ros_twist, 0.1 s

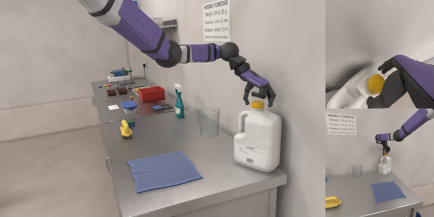R 616 102 271, 0 0 -100, 66 -75 0, 72, tips 15 4 122, 24 91 122, 6 91 123, -9 31 78, -19 32 70. Base. Camera -23 -741 579, 26 92 -29, 95 -30 -8

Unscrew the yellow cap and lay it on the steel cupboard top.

twist: {linear: {x: 0.000, y: 0.000, z: 0.000}, angular: {x: 0.00, y: 0.00, z: 0.00}}
gripper: {position: 0.073}
thumb: {thumb_x: 0.000, thumb_y: 0.000, thumb_z: 0.000}
index: {index_x: 0.000, index_y: 0.000, index_z: 0.000}
middle: {middle_x: 0.000, middle_y: 0.000, middle_z: 0.000}
ring: {ring_x: 0.000, ring_y: 0.000, ring_z: 0.000}
little: {little_x: 0.000, little_y: 0.000, little_z: 0.000}
cmd_vel: {linear: {x: 0.000, y: 0.000}, angular: {z: 0.00}}
